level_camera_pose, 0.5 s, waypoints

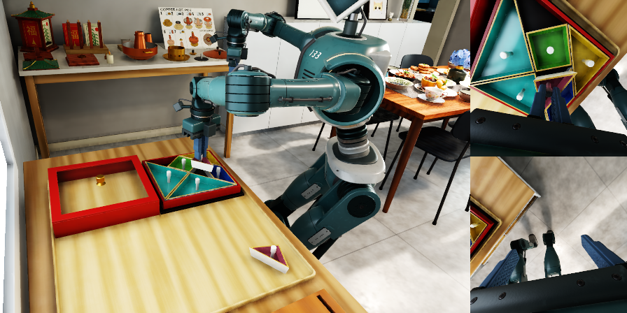R 24 382 1280, 0 100 0, 11 0 99, 110. L -63 519 932, 0 100 0, 68 0 74, 11. Base. Camera 617, 4 49 87, 100 -8 0
R506595570500600500511500599110 L484630483500600500568500574011 B500500500

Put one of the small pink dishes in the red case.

L484635483500600500567500574000
